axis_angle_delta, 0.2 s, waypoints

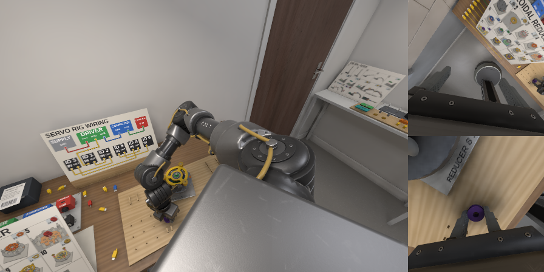R 371 -243 26, 0 -1 -100, -100 -7 0, 35. L 521 359 445, 0 0 -100, 0 -100 0, 110. Base. Head -60 42. Camera 92 -73 756, 37 -64 -67, -87 -50 0

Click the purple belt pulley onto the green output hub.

right position: 0.0 -0.2 2.0; gripper: 2.7
left position: 0.0 0.0 0.0
base: 0.0 0.0 0.0
